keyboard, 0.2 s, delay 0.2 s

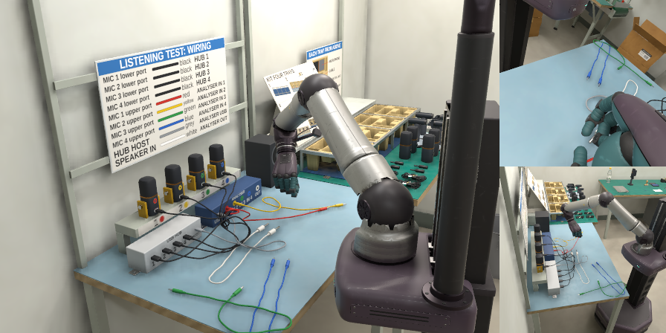R 115 639 1422, 15 99 -7, -22 -4 -97, 6, tips 18 32 107, 18 62 108, 6 43 74, -10 40 66, -21 39 60. Base. Camera 729, -2 35 94, 100 4 0

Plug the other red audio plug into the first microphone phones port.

> d17 f13 w15 i1 q10
